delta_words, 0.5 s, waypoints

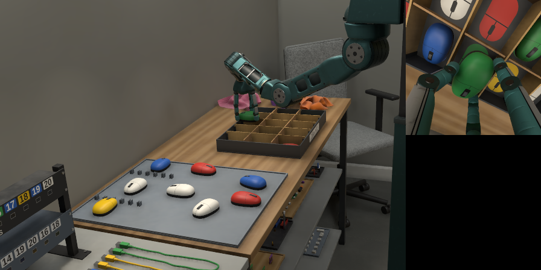R 142 608 2014, 8 99 6, -42 9 -90, 66, tips 0 -34 161, 38 22 164, -41 24 164. Base. Camera 701, -2 32 95, 100 7 0

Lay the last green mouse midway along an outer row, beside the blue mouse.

R down 40 away 1 close 15t500504500i495498500m506497500 B500500500
